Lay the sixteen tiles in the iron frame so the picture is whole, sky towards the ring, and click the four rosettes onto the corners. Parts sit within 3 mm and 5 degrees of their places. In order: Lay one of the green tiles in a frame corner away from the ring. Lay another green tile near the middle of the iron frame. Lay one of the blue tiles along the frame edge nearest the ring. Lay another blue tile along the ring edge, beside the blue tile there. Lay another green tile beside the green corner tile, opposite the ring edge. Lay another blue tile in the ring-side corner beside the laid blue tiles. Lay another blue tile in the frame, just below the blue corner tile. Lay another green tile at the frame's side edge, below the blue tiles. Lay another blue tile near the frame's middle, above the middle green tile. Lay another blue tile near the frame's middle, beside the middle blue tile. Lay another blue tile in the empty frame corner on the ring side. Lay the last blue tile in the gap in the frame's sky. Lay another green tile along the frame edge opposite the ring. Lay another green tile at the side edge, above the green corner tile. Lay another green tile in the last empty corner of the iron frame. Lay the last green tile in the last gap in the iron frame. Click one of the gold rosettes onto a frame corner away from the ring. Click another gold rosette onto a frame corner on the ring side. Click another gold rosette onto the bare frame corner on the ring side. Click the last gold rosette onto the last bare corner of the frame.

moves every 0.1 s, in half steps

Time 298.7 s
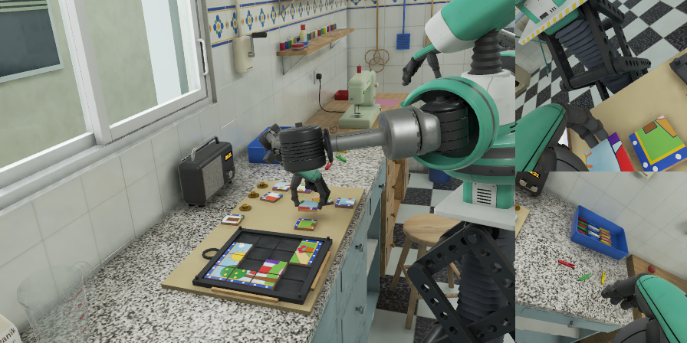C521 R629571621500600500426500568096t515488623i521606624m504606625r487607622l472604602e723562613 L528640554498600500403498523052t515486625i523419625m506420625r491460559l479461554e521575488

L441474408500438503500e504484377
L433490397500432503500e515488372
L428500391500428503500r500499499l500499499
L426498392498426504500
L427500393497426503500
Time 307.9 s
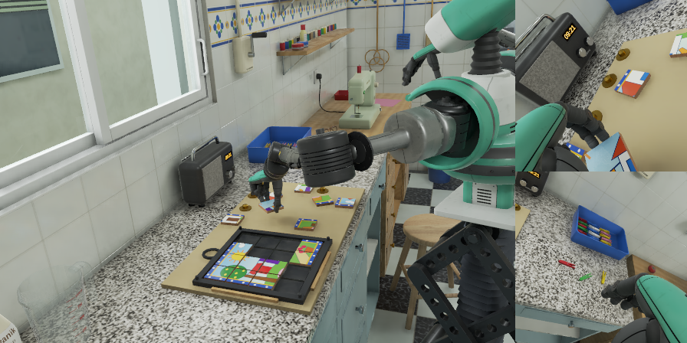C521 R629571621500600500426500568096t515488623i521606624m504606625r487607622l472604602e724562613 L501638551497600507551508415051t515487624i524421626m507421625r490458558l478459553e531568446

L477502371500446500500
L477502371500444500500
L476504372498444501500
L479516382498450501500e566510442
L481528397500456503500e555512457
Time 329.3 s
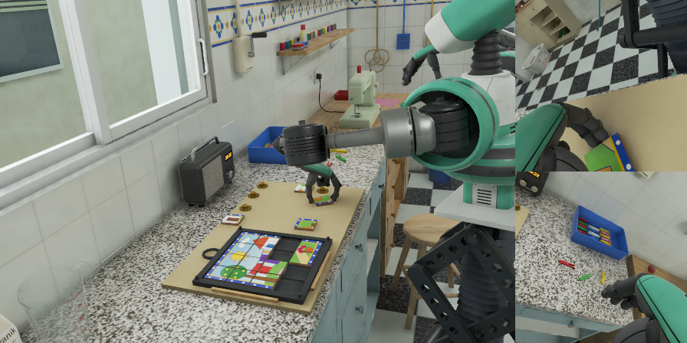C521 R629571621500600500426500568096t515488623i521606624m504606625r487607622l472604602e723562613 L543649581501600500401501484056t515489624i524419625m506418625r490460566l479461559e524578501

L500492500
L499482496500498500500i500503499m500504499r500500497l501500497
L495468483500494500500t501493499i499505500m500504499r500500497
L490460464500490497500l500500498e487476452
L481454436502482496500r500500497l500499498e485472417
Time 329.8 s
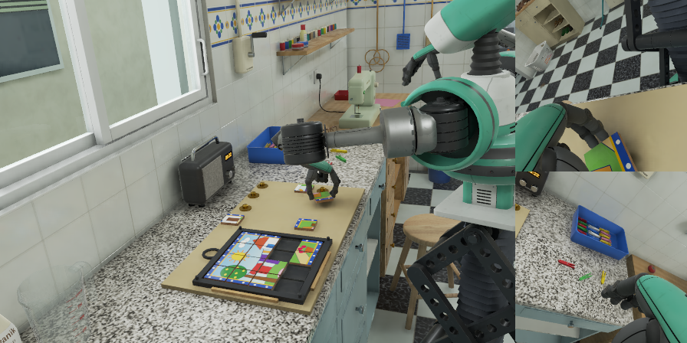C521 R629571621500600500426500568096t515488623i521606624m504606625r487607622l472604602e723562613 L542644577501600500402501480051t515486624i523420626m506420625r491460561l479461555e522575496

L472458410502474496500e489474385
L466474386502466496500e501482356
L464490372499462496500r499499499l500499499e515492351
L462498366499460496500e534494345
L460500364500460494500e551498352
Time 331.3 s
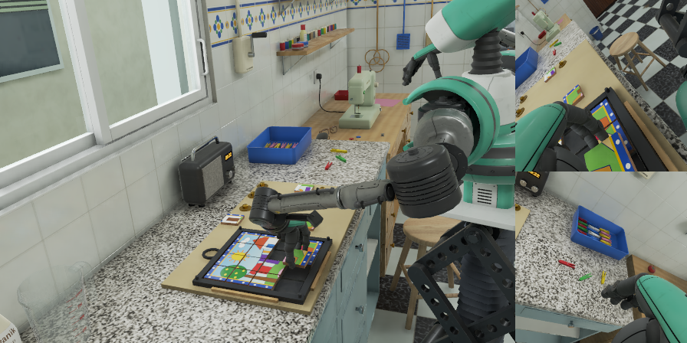C521 R629571621500600500426500568096t515488623i521606624m504606625r487607622l472604602e724562613 L515642486505599510460511409051t515486624i524420625m506420625r490458558l478458552e563568416

L492512475
hold
hold
hold
hold
L501502502500500503500
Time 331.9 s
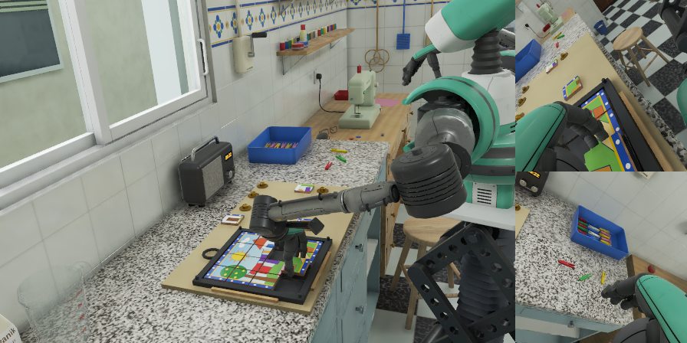C521 R629571621500600500426500568096t515488623i521606624m504606625r487607622l472604602e724562613 L514644483505599509463510408051t515486624i524420625m506420625r490458558l478458552e564568416

L501506502500498503500
L500510500
L500508500
L500506500
hold
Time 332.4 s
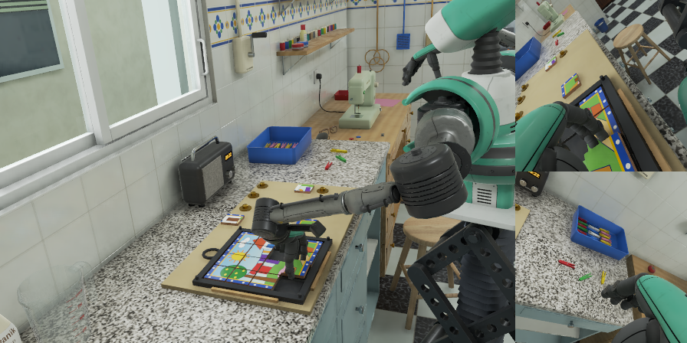C521 R629571621500600500426500568096t515488623i521606624m504606625r487607622l472604602e724562613 L514646483504600509464510407051t515486624i524420625m506420625r490458558l478458552e564568416

hold
L500500500t500495500i500503500m500503500
Lt500498500i500501500m500501500
Lt500501500i500499500m500499500
Lt500501500m500498500
Lt500502500i500498500m500498500
Lt500502500i500497500m500497500
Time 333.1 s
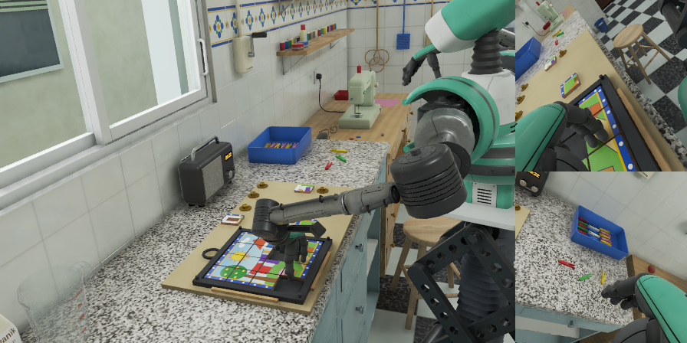C521 R629571621500600500426500568096t515488623i521606624m504606625r487607622l472604602e724562613 L514646483504600509464510407055t515488624i524419625m506418625r490458558l478458552e564568416

Lt500504500i500495500m500496500r500501502l500502502
Lr500501504l500501503
Ll500501504
hold
L500498500r500500502
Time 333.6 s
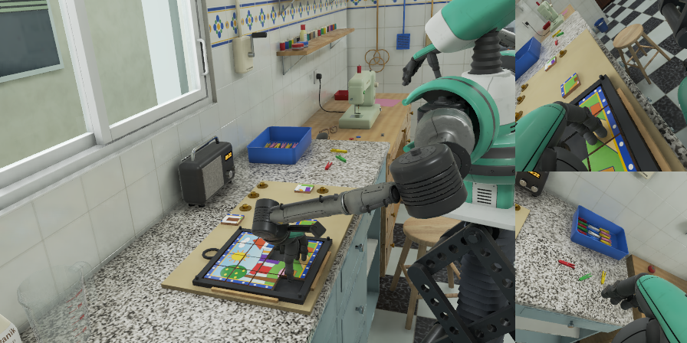C521 R629571621500600500426500568096t515488623i521606624m504606625r487607622l472604602e724562613 L514646483504600509464510407063t515492624i524414625m506414625r490459562l478460556e564568416

L500490500r500500502l500500502
L498480501r500500502
L493468514498500501500r500500502
L485462532r500500502l501500501
L469466559496500501500r500500502
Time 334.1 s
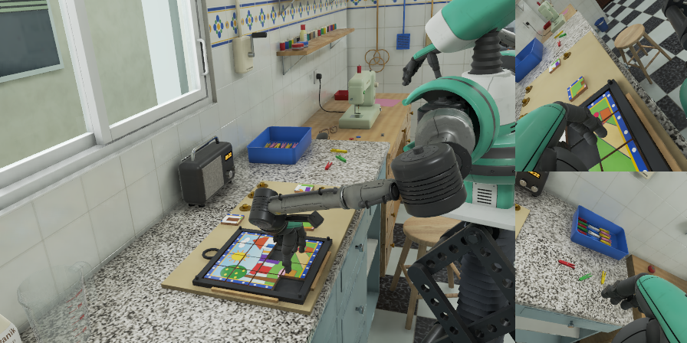C521 R629571621500600500426500568096t515488623i521606624m504606625r487607622l472604602e724562613 L513640485503600508464509407063t515492624i524414625m506414625r490460565l478460558e563568416

L455478582496498501500
L442490604496498501500l500501501
L436496615496498501500
L434498622497498503500
L434500622497498503500
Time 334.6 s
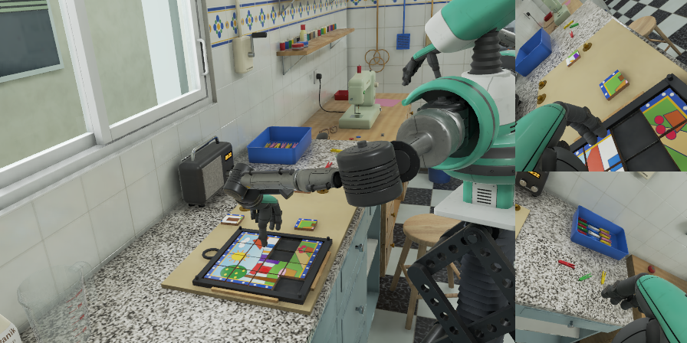C521 R629571621500600500426500568096t515488623i521606624m504606625r487607622l472604602e724562613 L498638511503600504465505407063t515492624i524414625m506414625r490460566l478461559e542569431

L434500622497498503500
L433498623497498503500
L433500623497498503500e437504622
L434502622497498503500e448502631
L439510609498498504500
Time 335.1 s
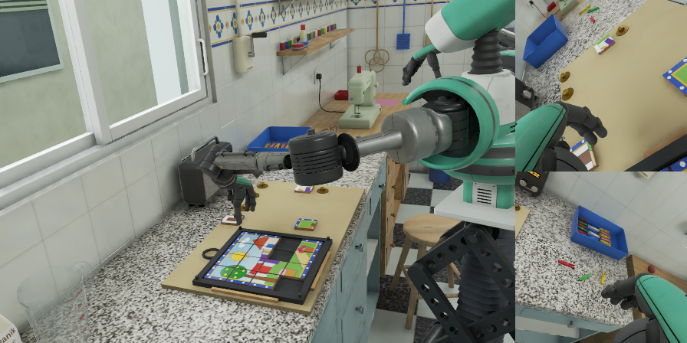C521 R629571621500600500426499568096t515488623i521606624m504606625r487607622l472604602e724562613 L482638542502600501466501406063t515492624i524414625m506414625r490460566l478461559e524571461

L447522594498498504500
L462526568498498504500
L476522545
L486510520
L494504505
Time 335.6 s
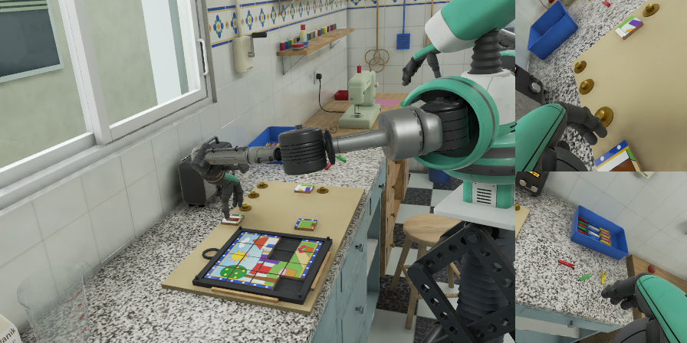C521 R629571621500600500426500568096t515488623i521606624m504606625r487607622l472604602e724562613 L473643559500600499467500406063t515492624i524414625m506414625r490460566l478461559e521575483

hold
hold
L499512498
L497524497499498498500
L497530497
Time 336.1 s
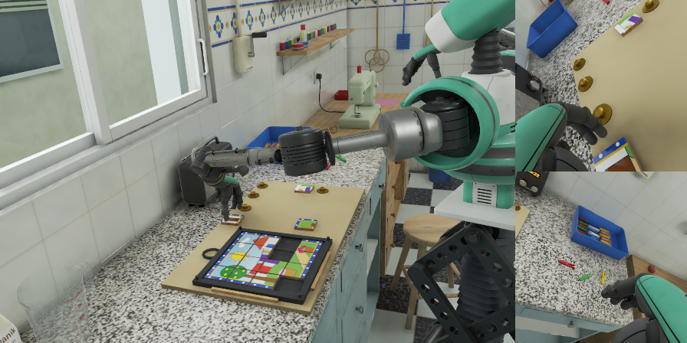C521 R629571621500600500426500568096t515488623i521606624m504606625r487607622l472604602e724562613 L472645559500600499467499406063t515492624i524414625m506414625r490460566l478461559e521576484

L499526498
L500518500
L502510499
L500504500
Lt500497500i500503500m500503500
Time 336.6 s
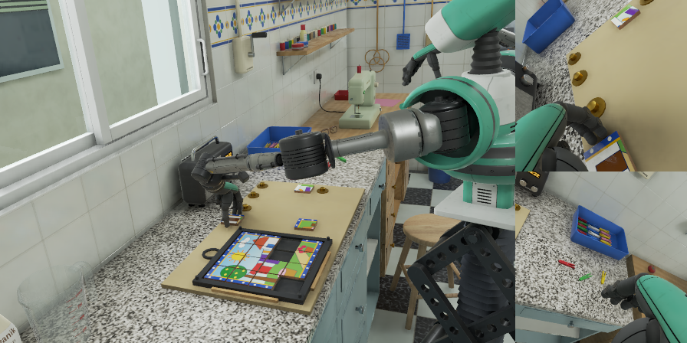C521 R629571621500600500426500568096t515488623i521606624m504606625r487607622l472604602e724562613 L472649558500600499468499405063t515492624i524414625m506414625r490460566l478461559e522578485

Lt500491500i500509500m500508500
Lt500498500i500501500m500501500
Lt500494500i500503500m500504500r500500498l501500499
L502500499t501494500r500500497l501500497
L502492499t501493500i500504500m500504500r500500497
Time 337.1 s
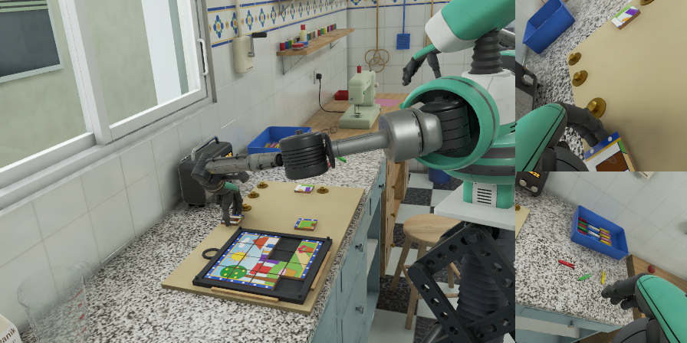C521 R629571621500600500426500568096t515488623i521606624m504606625r487607622l472604602e724562613 L472649559500600499468500405053t515486624i524419625m506418625r490460565l479461559e522578485

L502480496i499504500m500505499r500500497l501500497
L509466486503502500500t500493499i499505500r500500497e497476466
L523458475504502499500r500500497l500500498
L544456450506502498500i500504500r500500497l500499498
L561456430506502498500r500499498
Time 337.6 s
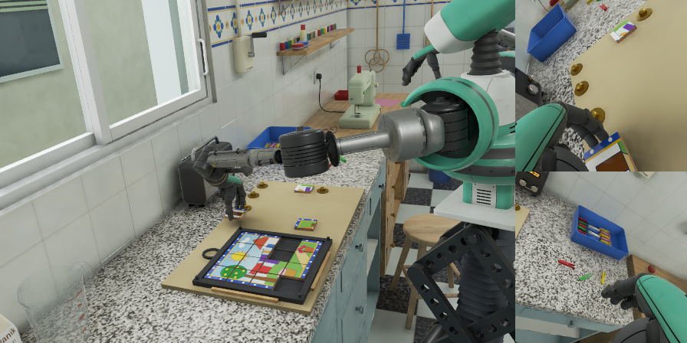C521 R629571621500600500426500568096t515488623i521606624m504606625r487607622l472604602e723562613 L477641553501600502467502406051t515486624i523420626m506419625r490460560l479461554e522573473

L578472410506502498500
L589488401505502496500r499499499l500499499
L595498395505504496500
L593502397505504496500
L584514405505504496500r500499499
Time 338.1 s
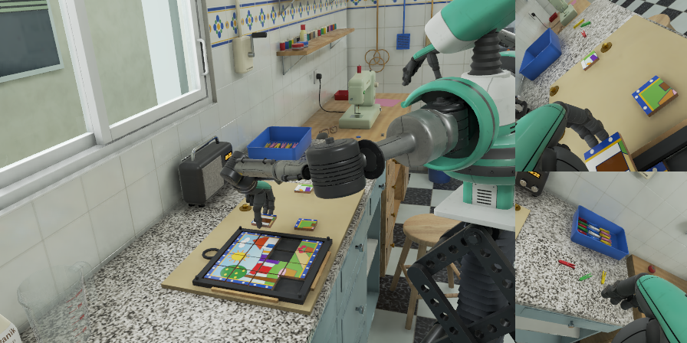C521 R629571621500600500426500568096t515488623i521606624m504606625r487607622l472604602e723562613 L499638529502600507465507407051t515486624i524420626m506419625r490459558l478459553e534570440

L573528417505502496500
L555530438
L537522460500502497500
L517510480
L505504493
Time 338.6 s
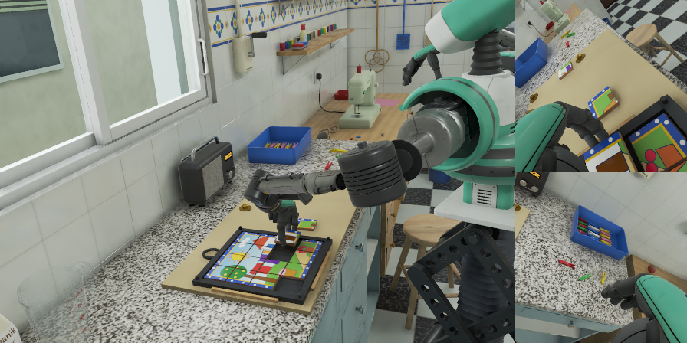C521 R629571621500600500426500568096t515488623i521606624m504606625r487607622l472604602e724562613 L512643515504600509463510407051t515486624i524420626m506419625r490458558l479459553e545568428

hold
hold
L500504500500498500500
L500510500
L500514500
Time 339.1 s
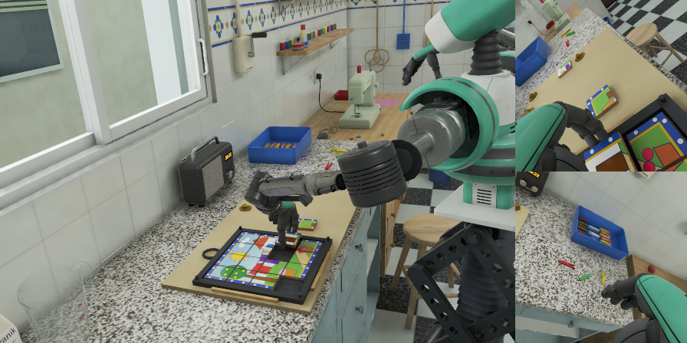C521 R629571621500600500426500568096t515488623i521606624m504606625r487607622l472604602e723562613 L512644515504600509464509407051t515486624i524420626m506419625r490458558l479459553e545569428

L500512500
L500508500
L500506500
hold
Lt500494500i500503500m500502500
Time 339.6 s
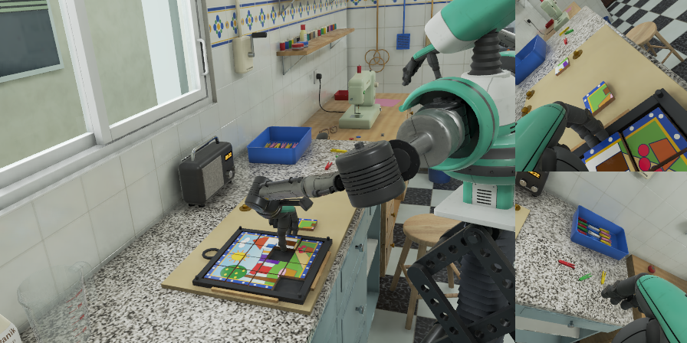C521 R629571621500600500426500568096t515488623i521606624m504606625r487607622l472604602e723562613 L511647515504600509464509407051t515486624i524420626m506419625r490458558l479459553e545569429

Lt500498500i500501500m500501500
Lt500501500i500499500m500499500
Lt500501500i500499500m500499500
Lt500502500i500498500m500498500
Lt500502500i500497500m500497500
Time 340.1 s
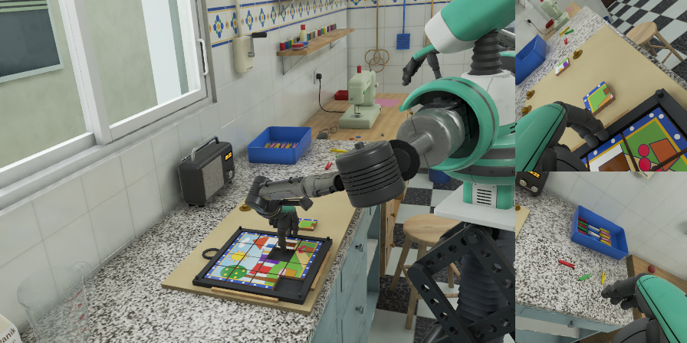C521 R629571621500600500426500568096t515488623i521606624m504606625r487607622l472604602e723562613 L511647515504600509464509407055t515488625i524418626m507418625r490458558l479459553e545569429

Lt500505500i500496500m500496500r500500502l500501502
hold
Lr500501506l500501505
hold
L500498500r500501504l501501504
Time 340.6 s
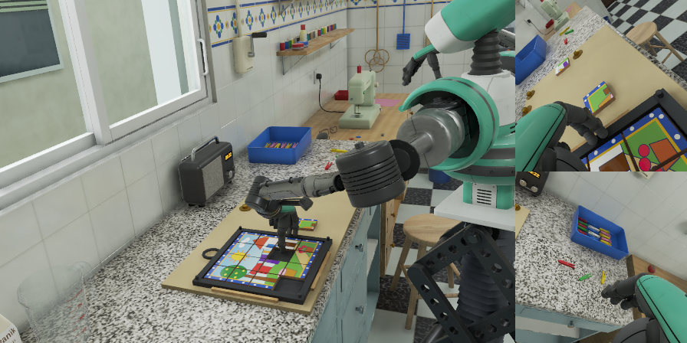C521 R629571621500600500426500568096t515488623i521606624m504606625r487607622l472604602e723562613 L511646515504600509464509407063t515492625i524415626m507414625r490459563l478461557e545569429

L500490500r500500502l501500502
L501478502r500500502
L509468516497498500500
L518462535494498502500
L531468563491498502500
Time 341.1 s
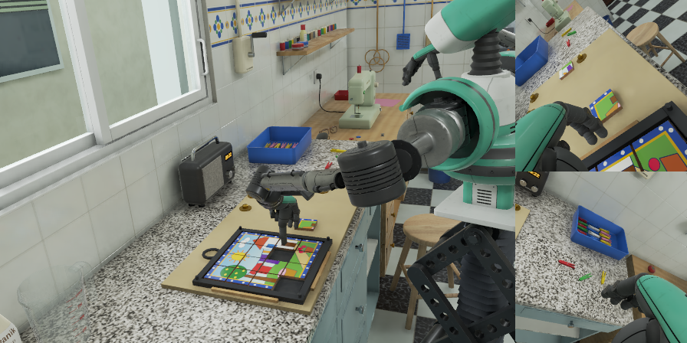C521 R629571621500600500426500568096t515488623i521606624m504606625r487607622l472604602e723562613 L513641518503600507465508407063t515493625i524415626m507414625r490459566l479461559e545568428

L543480585490496504500
L549502598490496504500
L548518597493496504500e450512558
L539524575e459504550
L527518548500498500500e474500537
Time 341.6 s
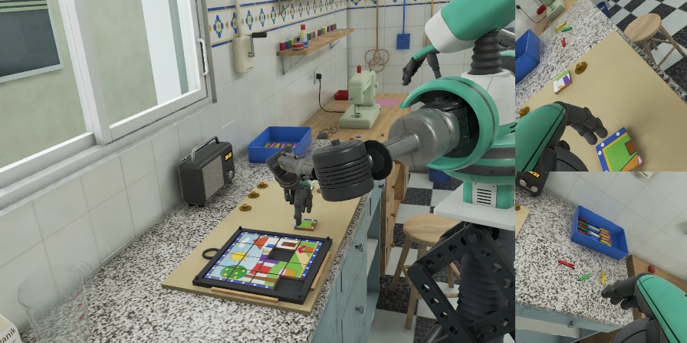C521 R629571621500600500426500568096t515488623i521606624m504606625r487607622l472604602e724562613 L524641540501600499467500406063t515493625i524415626m507414625r490459566l479461559e534570440

L511510522e489504518
L504504507
hold
hold
L502510499
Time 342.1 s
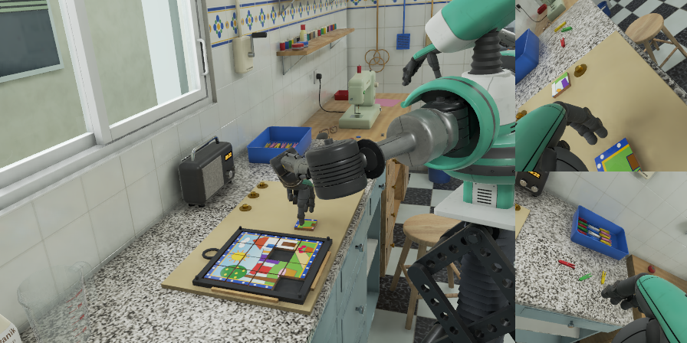C521 R629571621500600500426500568096t515488623i521606624m504606625r487607622l472604602e724562613 L526643543501600500468500405063t515493625i524415626m507414625r490459566l479461559e533571443

L502522499501498502500
L500528500
L499524498
L500516500
L500512500
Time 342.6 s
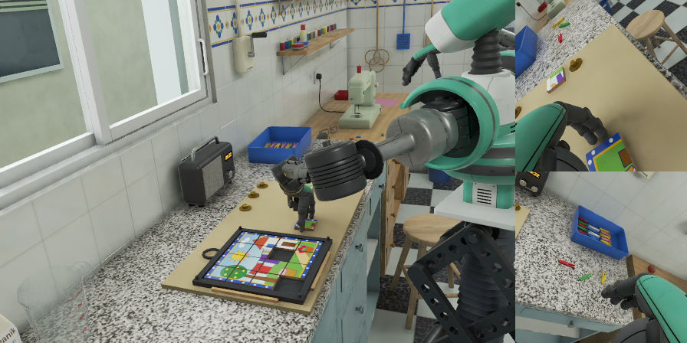C521 R629571621500600500426500568096t515488623i521606624m504606625r487607622l472604602e724562613 L526648543500600500469500405063t515493625i524415626m507414625r490459566l479461559e532572444

L500506500
Lt500498500i500502500m500503500
Lt500492500i500508500m500508500
Lt500488500i500511500m500511500
Lm500505500
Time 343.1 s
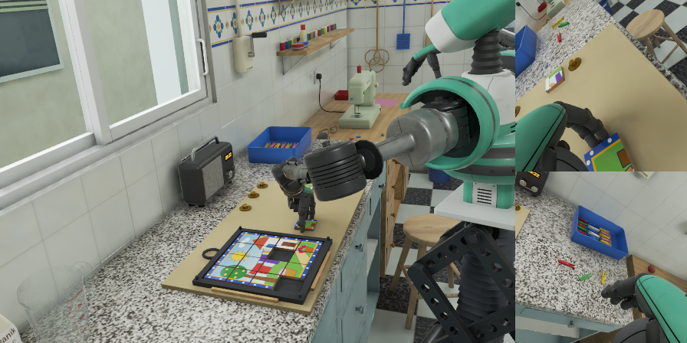C521 R629571621500600500426500568096t515488623i521606624m504606625r487607622l472604602e724562613 L526649543500600500469500405057t515490625i524418626m507419625r490459566l479461559e532572444

Lt500501500m500499500
Lt500498499i499501499m500502499
Lt501493499i499503499m500505499r500500497l500500498
hold
L499500498t501491500i500504500r500500497l501500497
L499492498r500500497
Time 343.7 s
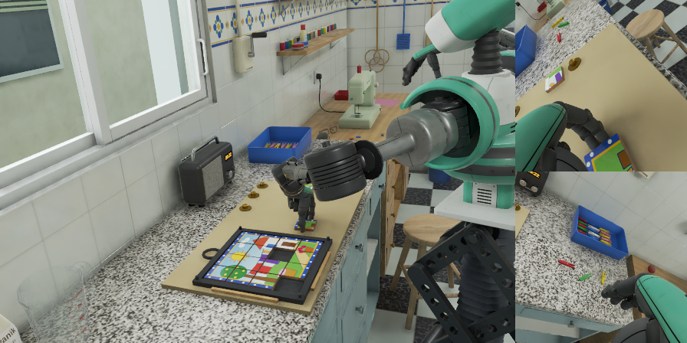C521 R629571621500600500426500568096t515488623i521606624m504606625r487607622l472604602e724562613 L526649543500600500468500405052t515489624i524422625m507422625r490459563l479461557e532572444

L499480498l501500498
L499466493500490500500r500500497l500500498
L497460481500478500500
L494456466500460500500r500499497l500499498
L490458453500444500500
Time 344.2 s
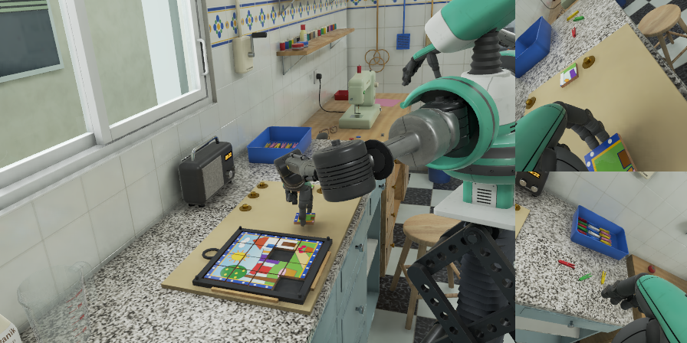C521 R629571621500600500426500568096t515488623i521606624m504606625r487607622l472604602e724562613 L525641539500600500483500401051t515488624i524422625m507422625r490459559l479460554e537570437

L487472440500428500500
L484490434500418500500r499499499l500499499e568492435
Re497506505 L472498434500414500500e563500447
L457500436500414500500
L443496438500414500500
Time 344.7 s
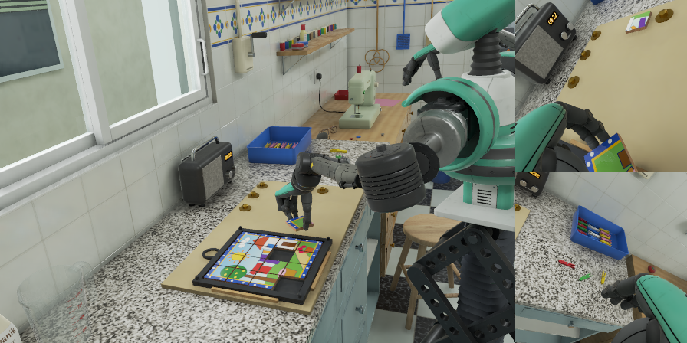C521 R629571621499600500426500568096t515488623i521606624m504606625r487607622l472604602e723563613 L518638523500600500551500414051t515488624i524422625m507422625r490458558l478459552e553569422

L437502438499414498500
L440500438500414500500
L449500436500414500500
L460500434500414500500e498508501
L470500433500412500500e493510504
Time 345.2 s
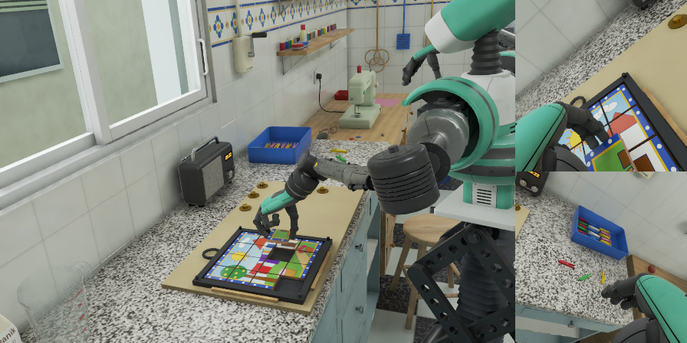C521 R629571621500600500426500568096t515488623i521606624m504606625r487607622l472604602e723563613 L506638508500600501594500465051t515488624i524422625m507422625r490458558l478459552e556569420

L482500431498412501500e490508506
L495500427497414500500
L508502424499414498500
L518502423499414498500
L531506420497412497500
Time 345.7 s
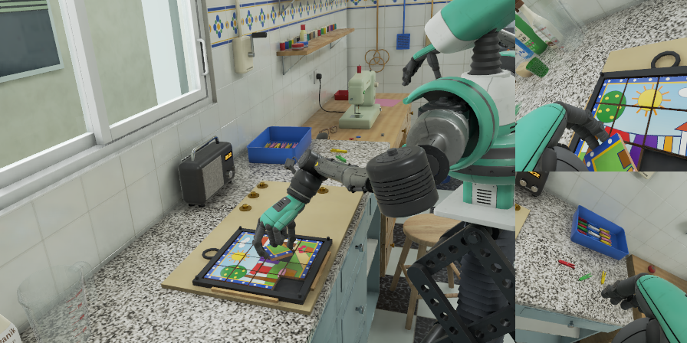C521 R629571621500600500426500568096t515488623i521606624m504606625r487607622l472604602e723563613 L504638490499600501592500540051t515488624i524422625m507422625r490458558l478459552e556570420

L538512419497414497500
L529520427497422497500e502506496
L512526438499432498500e496508501
L501522456499450498500e490506504
L497516473499466498500e491500505
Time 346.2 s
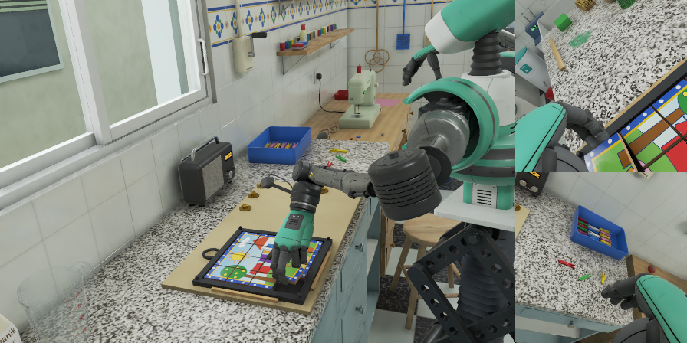C521 R629571621500600500426500568096t515488623i521606624m504606625r487607622l472604602e723563613 L510642472499600500547500588051t515488624i524422625m507422625r490458558l478459552e556571420

L498508486499482498500e493500504
L500502494499494498500e497500503
Le498500501
hold
hold
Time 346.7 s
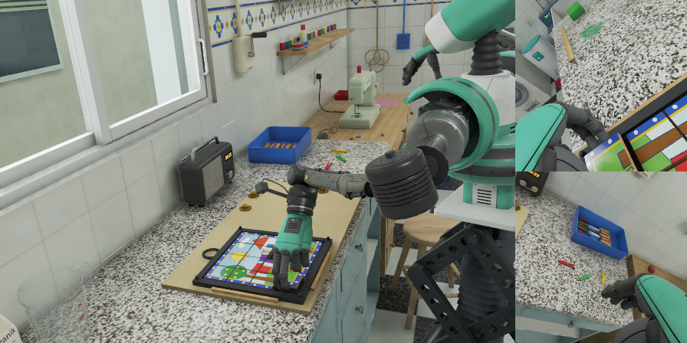C521 R629571621500600500426500568096t515488623i521606624m504606625r487607622l472604602e723563613 L509643469500600499537501593051t515488624i524422625m507422625r490458558l478459552e555571421

L498504501499502498500
L497508500500504497500
L499508498
L502508499
hold
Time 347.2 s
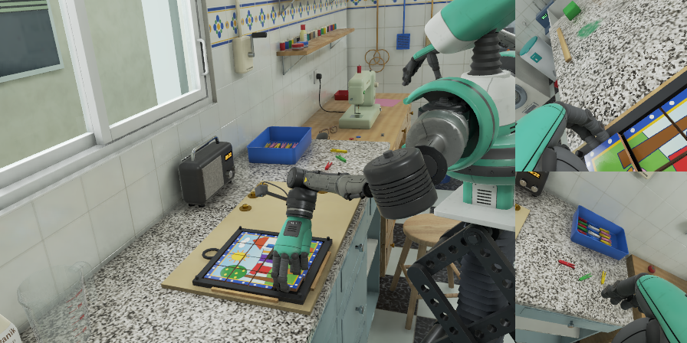C521 R629571621500600500426500568096t515488623i521606624m504606625r487607622l472604602e723563613 L509645469501600500538500592051t515488624i524422625m507422625r490458558l478459552e555570421

L500502500
hold
Lt500494500i500503500
L500500500t500498500i500501500m500501500
Lt500501500i500499500m500499500
Lt500501500i500498500m500498500
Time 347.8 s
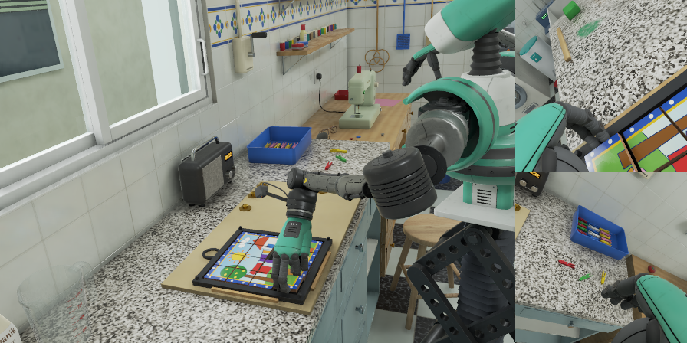C521 R629571621500600500426500568096t515488623i521606624m504606625r487607622l472604602e723563613 L509646469501600499538500592054t515490625i524421626m507421625r490458558l478459552e555570421

Lt500502500i500498500m500498500
Lt500502500i500497500m500498500
Lt500504500i500494500m500494500r500502503l500502502
Lt500502500r501503504l500502503
Lr500501506l500501502
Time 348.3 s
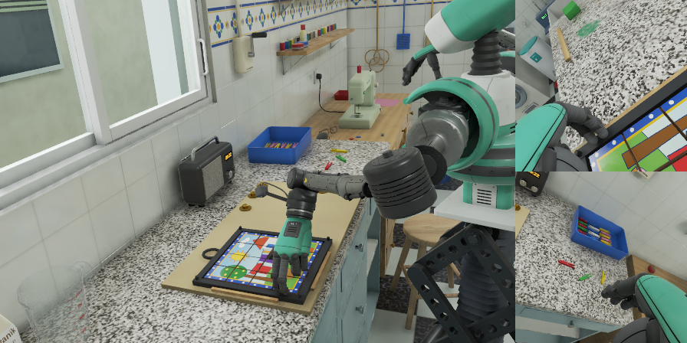C521 R629571621500600500426500568096t515488623i521606624m504606625r487607622l472604602e723563613 L509645469501600500538500592063t515493625i524415626m507415625r490461561l478461555e555570421

Lr500500504l501500502
L500498500r500499503
L500490500r500500502l500500502
L500480503500502500500r500500502l500500502
L503468516500506500500
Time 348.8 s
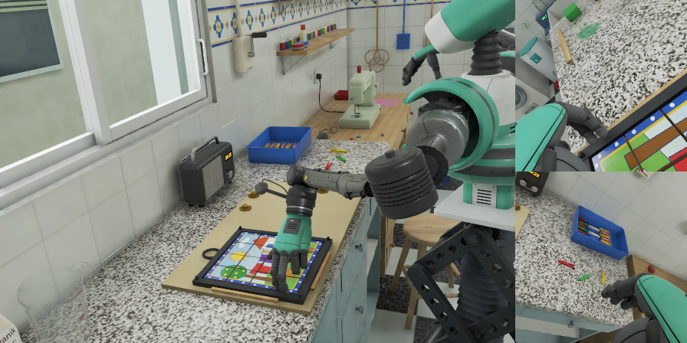C521 R629571621500600500426500568096t515488623i521606624m504606625r487607622l472604602e723563613 L509643469501600499539500592064t515493625i524414626m507414625r490460566l478461557e555570421

L506462534500510500500l500500502
L509470564500520500500
L511484589500528500500
L516494612500536500500l501500501
L517500626500540500500
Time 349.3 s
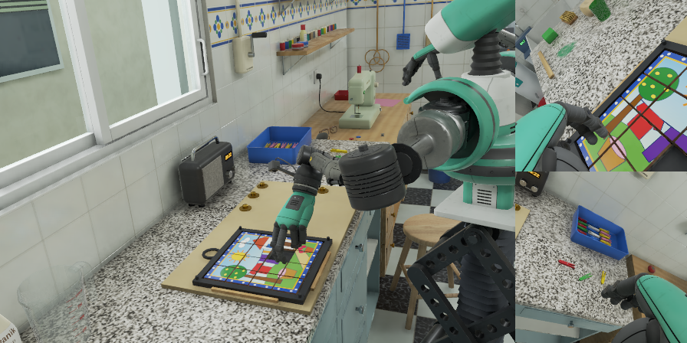C521 R629571621500600500426500568096t515488623i521606624m504606625r487607622l472604602e723563613 L512638490501600499559500581064t515493625i524414626m507414625r490460566l479461559e545570428

L520500632500542500500
L520500632502544499500e426492597
L520498632502544499500e435490602
L520498632503542500500e445490610
L521500633502542499500e453494608
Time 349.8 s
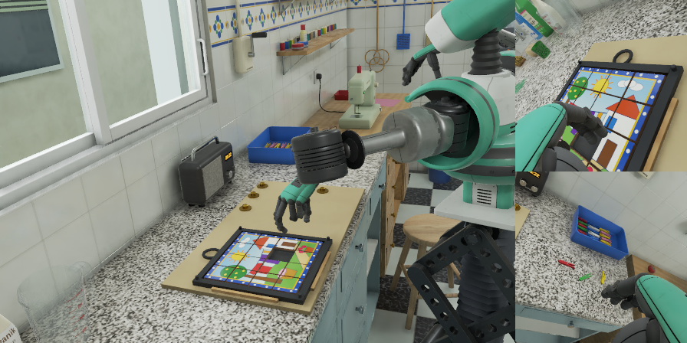C521 R629571621500600500426500568096t515488623i521606624m504606625r487607622l472604602e723562613 L517638524501600499585500553064t515493625i524414626m507414625r490460566l479461560e527568454

L520500632502542499500e465492608
L520500632501544502500e475494608
L520498632501544502500e484492602
L520498632503544500500
L518496633503542500500
